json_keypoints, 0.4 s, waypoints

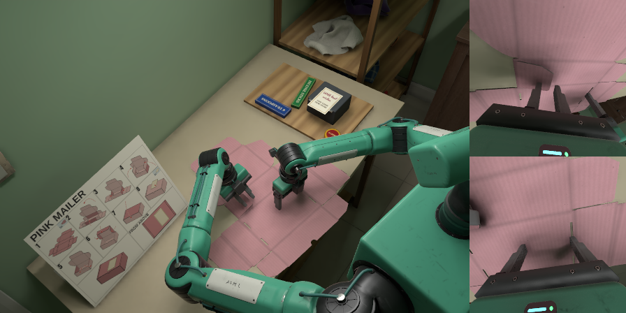R 503 -50 15, -2 0 -100, 1 -100 0, 90. L 583 63 34, -35 -27 -90, 1 -96 28, 26. Base. Camera -1 525 1253, 49 -36 -80, -65 -75 -6
{"right": {"points": [505.2, -50.2, 134.8, 502.3, 4.9, 14.8, 503.7, -105.5, 14.9]}, "left": {"points": [625.1, 95.5, 141.2, 583.1, 41.3, 40.1, 582.4, 85.1, 27.2]}, "base": [0.0, 0.0, 0.000]}

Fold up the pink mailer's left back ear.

{"right": {"points": [505.9, -51.9, 124.5, 501.9, 3.8, 4.8, 503.8, -106.3, 4.2]}, "left": {"points": [604.8, 87.8, 171.4, 567.3, 50.7, 63.1, 570.2, 69.6, 57.5]}, "base": [0.0, 0.2, 0.000]}
